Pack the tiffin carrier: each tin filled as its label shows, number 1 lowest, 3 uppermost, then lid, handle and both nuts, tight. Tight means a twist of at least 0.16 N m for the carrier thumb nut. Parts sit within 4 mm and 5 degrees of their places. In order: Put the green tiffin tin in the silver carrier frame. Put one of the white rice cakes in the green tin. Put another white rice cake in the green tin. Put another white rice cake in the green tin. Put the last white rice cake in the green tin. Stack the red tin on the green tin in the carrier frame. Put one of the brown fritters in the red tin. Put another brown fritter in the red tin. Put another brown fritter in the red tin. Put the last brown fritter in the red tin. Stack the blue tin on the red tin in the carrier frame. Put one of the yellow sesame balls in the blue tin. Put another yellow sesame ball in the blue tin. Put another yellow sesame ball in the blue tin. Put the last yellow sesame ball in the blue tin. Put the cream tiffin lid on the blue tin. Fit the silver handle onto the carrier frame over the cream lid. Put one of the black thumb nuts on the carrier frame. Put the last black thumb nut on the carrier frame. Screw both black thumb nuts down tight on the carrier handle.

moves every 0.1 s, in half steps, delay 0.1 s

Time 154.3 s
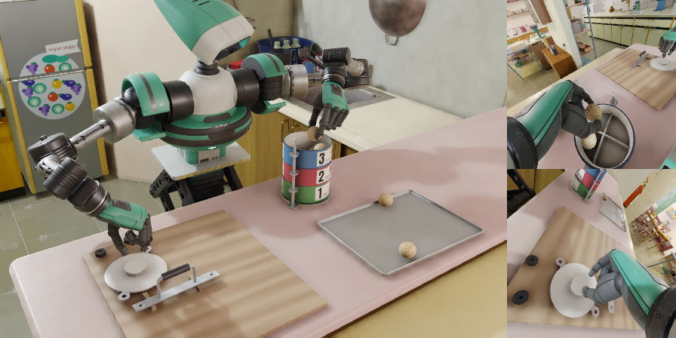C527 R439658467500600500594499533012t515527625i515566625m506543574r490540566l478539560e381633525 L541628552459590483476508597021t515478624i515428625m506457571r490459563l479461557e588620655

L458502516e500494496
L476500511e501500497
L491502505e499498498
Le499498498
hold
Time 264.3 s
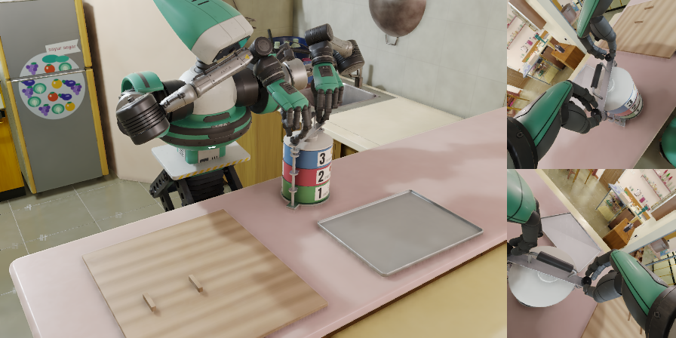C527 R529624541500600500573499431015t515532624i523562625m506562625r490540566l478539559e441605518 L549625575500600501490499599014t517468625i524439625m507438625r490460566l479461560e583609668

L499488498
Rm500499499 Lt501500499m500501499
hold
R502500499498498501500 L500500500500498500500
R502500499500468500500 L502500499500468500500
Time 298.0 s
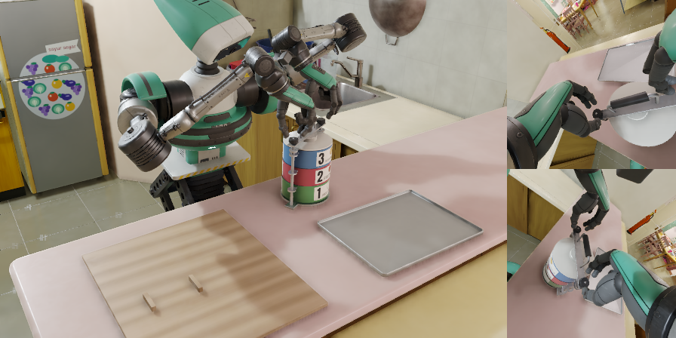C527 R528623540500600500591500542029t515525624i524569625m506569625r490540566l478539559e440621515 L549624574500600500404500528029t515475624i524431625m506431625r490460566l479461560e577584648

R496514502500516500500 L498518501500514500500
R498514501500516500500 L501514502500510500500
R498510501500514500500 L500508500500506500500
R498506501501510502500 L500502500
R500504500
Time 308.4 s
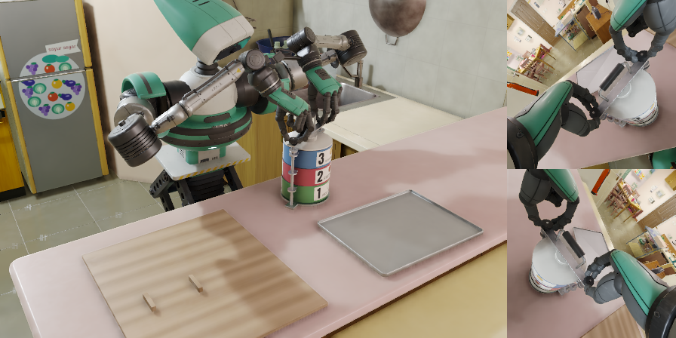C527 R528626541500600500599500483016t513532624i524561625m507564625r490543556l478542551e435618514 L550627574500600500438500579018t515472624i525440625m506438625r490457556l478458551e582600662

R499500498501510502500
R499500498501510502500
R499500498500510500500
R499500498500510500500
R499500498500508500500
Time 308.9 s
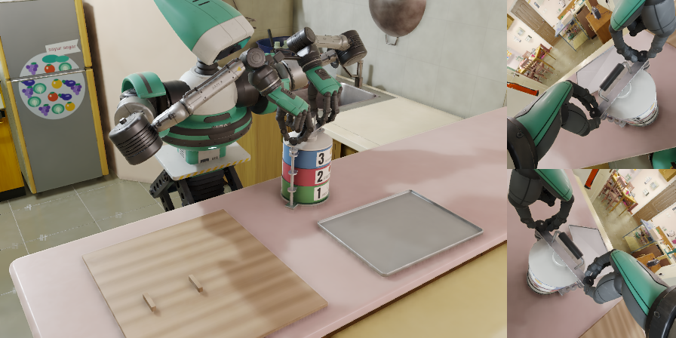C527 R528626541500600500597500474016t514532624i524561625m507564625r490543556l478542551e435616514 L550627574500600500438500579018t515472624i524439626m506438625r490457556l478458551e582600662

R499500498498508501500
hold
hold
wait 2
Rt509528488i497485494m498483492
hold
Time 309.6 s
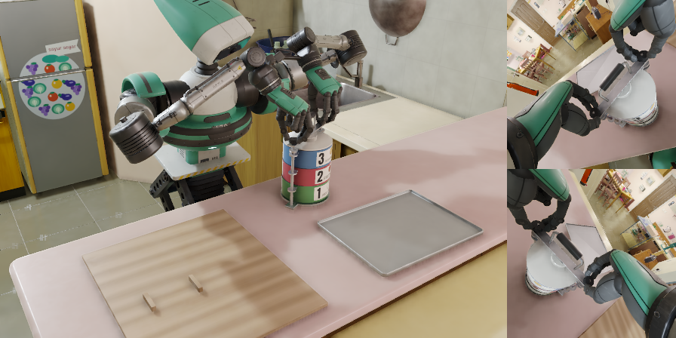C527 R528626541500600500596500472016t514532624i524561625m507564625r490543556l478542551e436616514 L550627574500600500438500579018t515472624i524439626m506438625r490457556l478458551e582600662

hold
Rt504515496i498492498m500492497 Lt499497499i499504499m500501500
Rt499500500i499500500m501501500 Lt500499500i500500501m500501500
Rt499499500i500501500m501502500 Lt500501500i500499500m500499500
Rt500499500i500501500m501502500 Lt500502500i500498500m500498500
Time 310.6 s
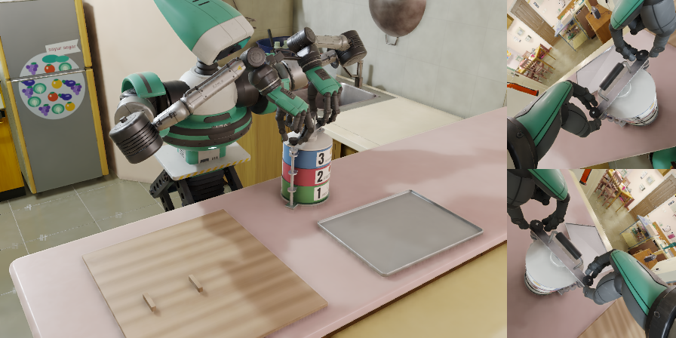C527 R528626540500600500596500471024t514528624i525566626m506568625r490543556l478542551e436616514 L550628574500600500439500579026t515476624i524435626m506434625r490457556l478458551e582600662

Ri500501500r500500504l501499503 Li500497499m500498500r500501503l500501504
R498498501500482500500i500499500r500500504 L500498500500484500500r500502507l501502506
R498498501502452499500r500500502l500500502 L500498500500456500500r500501505
R500500500503430501500r500500502 L497498499500436500500r500500504l500501502
R499500498502424499500r500500502 L496500497500430500500r500500502l500500502e483440443
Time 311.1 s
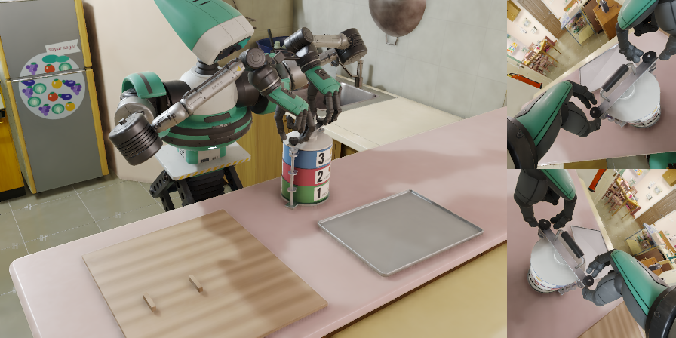C527 R528626541500600500600500494029t515525624i524569625m506569625r490541564l478540557e435620514 L550627575500600500423500564029t515475624i524431625m506431625r490460564l479460558e581594656

R501500497502440499500r500500502l500500502 L499500498499444498500r500500502
R502500499500470500500r500499501 L500498500499472498500
Rr500499501l501500501
Rl501499501 Ll501501501
hold
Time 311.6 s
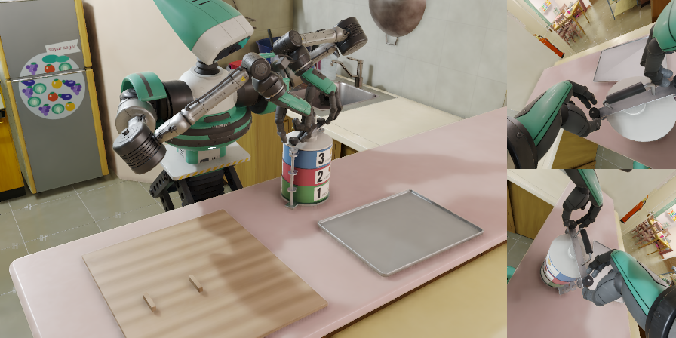C527 R528626540500600500596500528029t515525624i524569625m506569625r490541566l478540559e437622514 L549627574500600500407500536029t515475624i524431625m506431625r490460566l478460559e579587650

L499500498
hold
hold
hold
Rt500502500i500498500m500498500
R497498499t500504500i500496500m500495500
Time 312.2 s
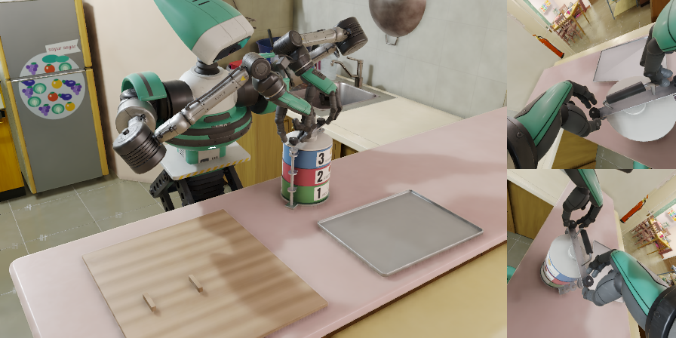C527 R528626540500600500596500528029t515525624i524569625m506569625r490540566l479539560e437622514 L549628574500600500407500537029t515475624i524431625m506431625r490460566l479461560e579587650

hold
Rt500504500i500496500m500495500
R500500500t500503500i500496500m500500499
Rt500503500i500496500m500500499
Rt500499500i499500500m500499500 Lt500498500i500502500m500502500
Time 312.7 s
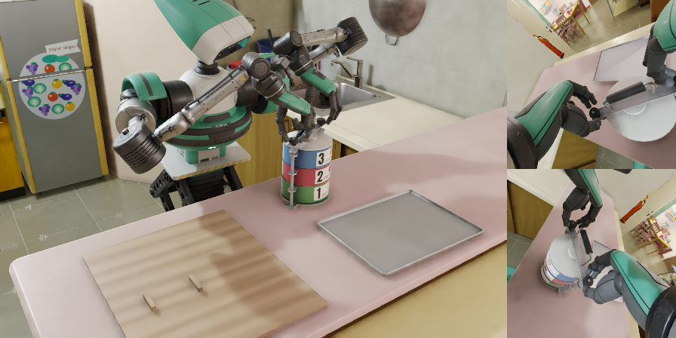C527 R528626540500600500596500528020t515530624i524564625m506565625r490540566l479539560e437622514 L550628574500600500407500537029t515475624i524431625m506431625r490460566l479461560e579587650

Rt500503499i499499499m500496499r500500499l500500499 Lt500496500i500504500m500505500
Rt500505499i499497499r500500497l501500497 L499500498
Rt500503499i500498499 Lt500496500i500504500m500505500
Rt500504499i500497499r500500497 L499498498t500501500i500504500m500505500
Rr500500497l500500498 Lm500500499
Rl500500498 L497500499500502500500i499504500m500499499
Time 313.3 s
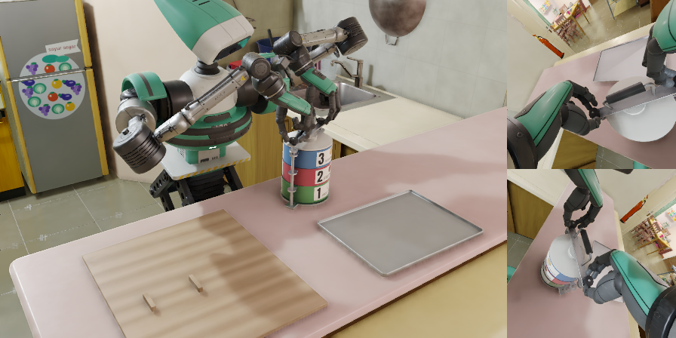C527 R528626540500600500596500528019t515530624i524564625m506565625r490540563l479539557e437622514 L549628574500600500407500537021t515472624i524436625m506436626r490460566l479461560e579587650

Rr500500497l500500498 L497500499500514500500i499504500
Rt501505499m500496499r500501498l500501498 L498500501500526500500i500504500
Rr500501498 L499500503500528500500t500499500i500499500
Rr500501498l500501498 L500500500500524500500t501488497i499504498m500505498r500500499l500499498
L500500500500520500500t501482495i498507497m500508497r500500497l500500497
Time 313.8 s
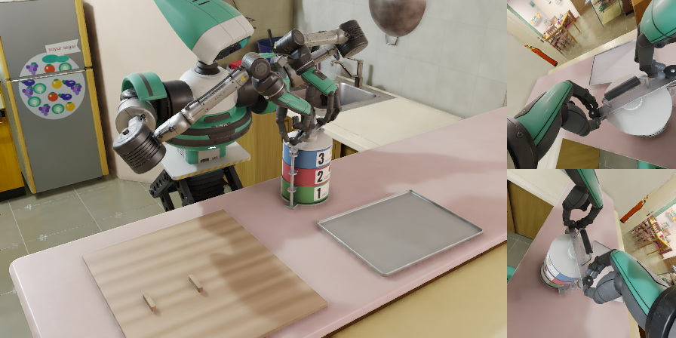C527 R528626540500600500596500528019t515531624i524564625m507564625r490541560l479540554e437622514 L549628574500600500414500550021t515473624i524440626m506435625r490460566l479461560e581591653

Rr500501498l500501499 L498498501500516500500t501486496i499506498m500505498l501500497
Rt500506499i499496500l500501499 L500498500500514500500t500485496i499507498m500506498r500500497l501500497
Ri499496499l500501499 L500498500500512500500t500482494i499509497m499507497r500500497
Rr499501499l500501499 L500498500500512500500t500479493i498510497m499509497l500500498
Rt501506498l500501499 L500498500500510500500t500476491i498512496m499510496r500500497l500500498
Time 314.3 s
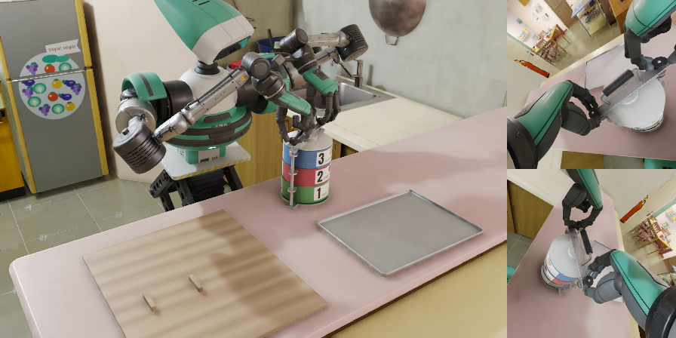C527 R528626540500600500596500528018t515531624i524564625m507565625r490542557l478541552e437622514 L549628574500600500422500563017t517471624i524440625m506437624r490460562l479461556e582594656

L500498500500510500500t500474490i498513495m500511496l500500498
L500500500500510500500t499472489i498514494m500511495r500499497l500499498
L500500500500510500500l500499498
L500498500501510502500i497513495
L500498500501510502500t498473489r499499498l500499499
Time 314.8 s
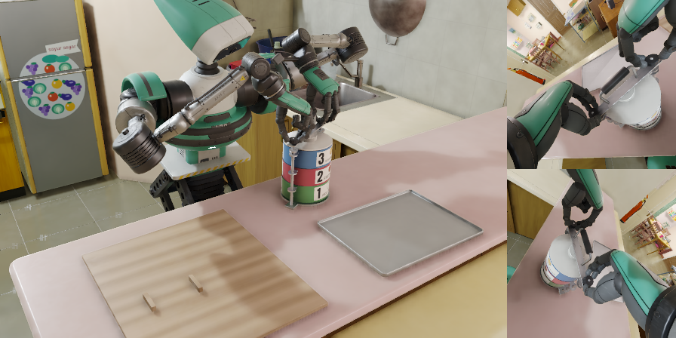C527 R528626540500600500596500528018t515531624i523564625m507565625r490542557l478542551e437622514 L549628574500600500428500570015t518470624i524441625m505438624r490459558l479460553e582597658

L500500500500510500500
L500500500500510500500
L500498500500510500500t497473489r500498499l500499499
L500498500500510500500
L500500500500508500500
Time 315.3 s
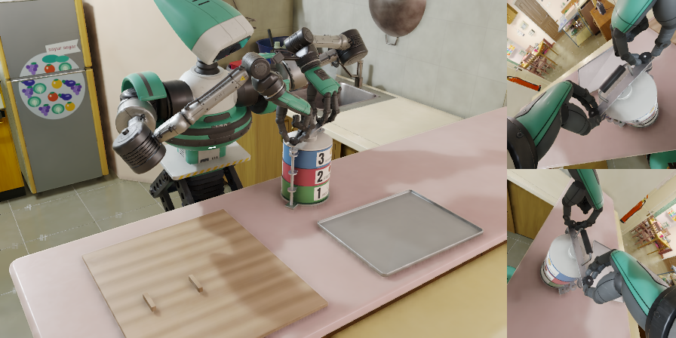C527 R528626540500600500596500528018t515531624i523564625m507565625r490542557l478542551e437622514 L549628574500600500435500576015t518470624i523441625m505438624r490458556l478458551e583599661

L500500500500508500500
L500500500500508500500t496473489
L500500500500508500500
L500500500500508500500
Lt495473489i499512495
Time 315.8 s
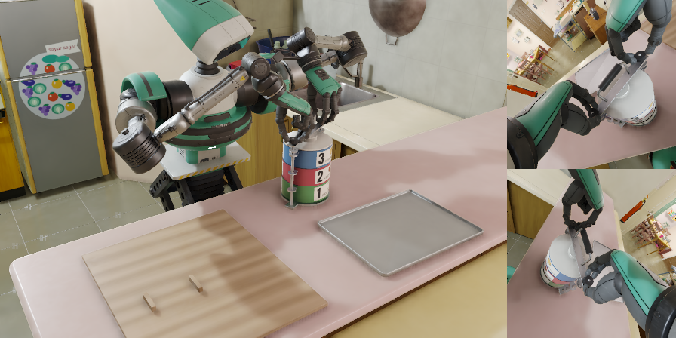C527 R528626540500600500596500528018t515531624i523564625m507565625r490542557l478542551e437622514 L549628574500600500441500581015t518469624i523441625m505438624r490457556l478458551e583601662

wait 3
Lt494474489i498510496
hold
hold
L502498499500494500500t492480492i498507497m501509496
L503498501500490500500t491484494i499504498m501507497
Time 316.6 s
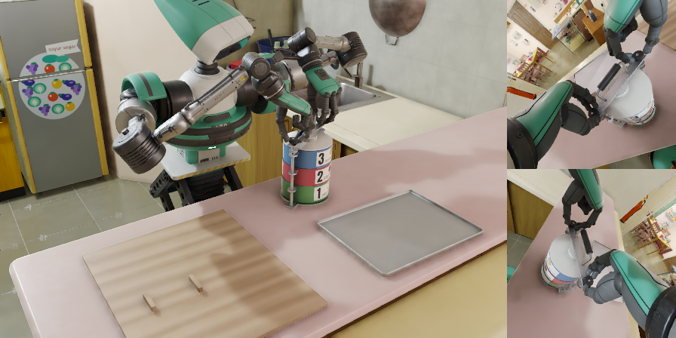C527 R528626540500600500596500528018t515531624i523564625m507565625r490542557l478542551e437622514 L549628574500600500441500581014t517469623i524442624m505437624r490457556l478458551e583601662

L501498502500492500500t492488496i499503499m501506498
Lt494490497i499503499m500505498
L500500500t495492498i499503500
L500500500t496493498i499503500m500505499e497496504
Lt496494498i500502500e496494505
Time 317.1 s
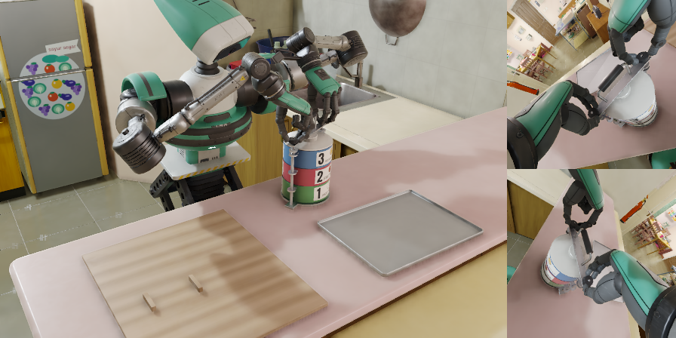C527 R528626540500600500596500528018t516531624i524564625m507564625r490542557l478542551e437622514 L549628574500600500437500578017t514470624i524440625m506436625r490457556l478458551e583599661

Lm500505498
Lm500505498
Rt499508498i500495499m499494498 Lt497495498
Rt500517495i499491498m499490496l501499501 Li499501499
Rt502527489i498486495m499485493
R500500500500512500500i498486495l501500500e490490498 Lt497495499
R500500500500524500500t502528489i498485495m499485494 Lm500504499
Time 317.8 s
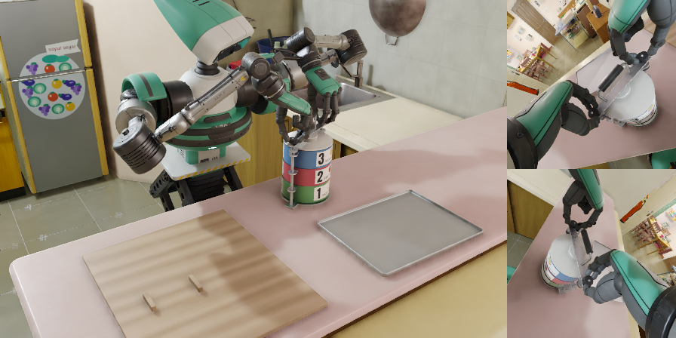C527 R528626540500600500596500527016t515532624i524563625m506563625r490542557l478541552e436621514 L549628574500600500438500578017t514470623i524440625m506436625r490457556l478458551e582599662

R500498500500528500500r500501499
R500500500500526500500t504527489l500500499
R499500498500520500500m500484493
R499500498500516500500
R499500498498516501500t507527489
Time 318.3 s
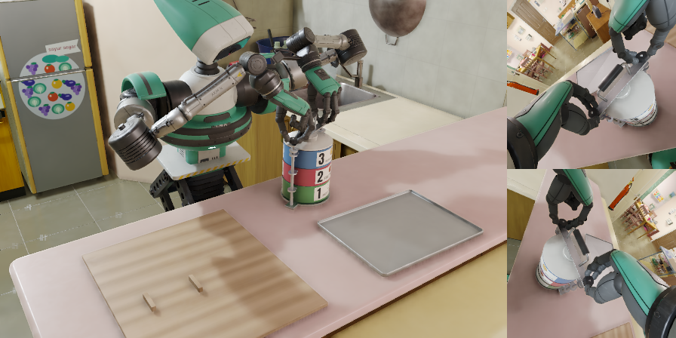C527 R528626541500600500600500506015t512533623i525562625m505564625r490543556l478542551e434619514 L549628574500600500438500578017t514470624i524439625m506435625r490457556l478458551e582599662

R499500498498516501500
R499500498500512500500t509528488
R499500498500510500500
R499500498500510500500
R499500498500510500500
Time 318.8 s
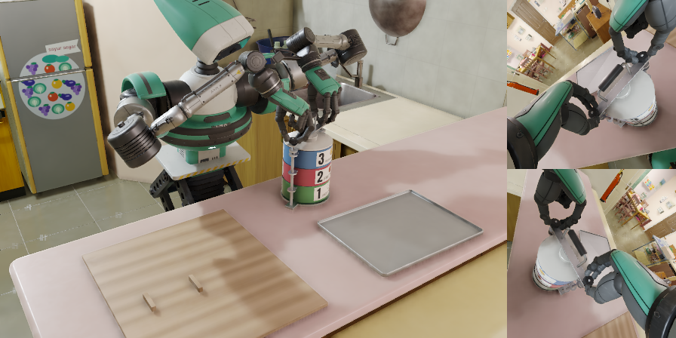C527 R528626540500600500600500495015t511533623i525561625m506564625r490543556l478542551e434618514 L549628574500600500438500578018t514470624i524439625m506435625r490457556l478458551e582599662

R499500498500510500500t511527488i496487495
R499500498500510500500
R499500498500510500500
R499500498498510501500
R502500499498512501500
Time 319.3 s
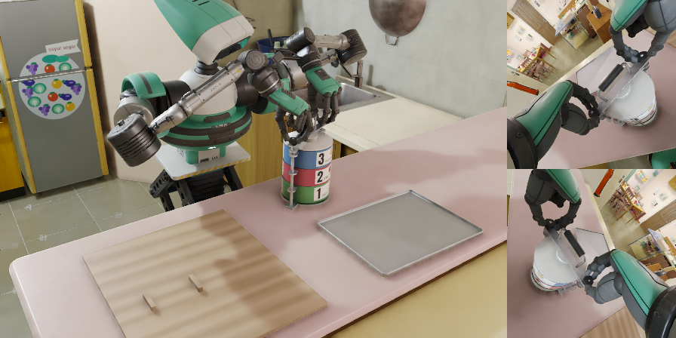C527 R528626540500600500599500487015t512533623i525562625m506564625r490543556l478542551e434617514 L549627574500600500438500578017t514470624i524439625m506435625r490457556l478458551e582599662

R502500499500512500500t511527489i496485495m500483492 Lt498496499m500505498
R499502498500510500500
R499502498500510500500
R499500498500510500500
R499500498500508500500t511528488
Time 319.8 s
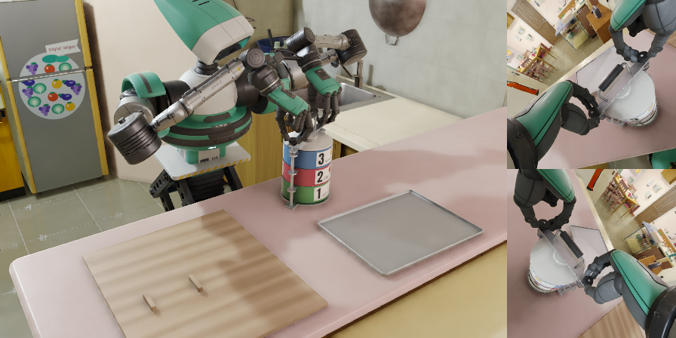C527 R528626540500600500597500477016t513532623i524562625m507564625r490543556l478542551e435616514 L549628574500600500438500578018t515470624i524439625m506435625r490457556l478458551e582599662

R499502498500508500500
R499502498498508501500
R500500500498506501500
Rt512528488i496485494
hold
